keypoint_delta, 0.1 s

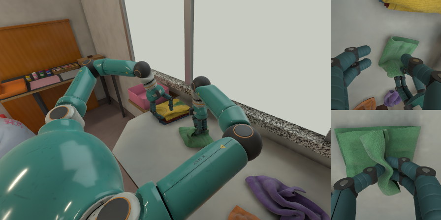R 113 529 597, -1 100 1, 27 2 -96, 1, tips 0 -10 144, 12 8 145, -12 9 145. L -35 464 669, 36 93 -4, 81 -28 52, 47, tips 0 33 145, 12 -32 147, -12 -31 146. Base. Camera 598, -4 56 83, 100 8 0

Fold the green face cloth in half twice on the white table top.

R501498497500500496498500504t500506497i500494498m500496499 L500500500504499502496501498t500500500i500500500m500500500
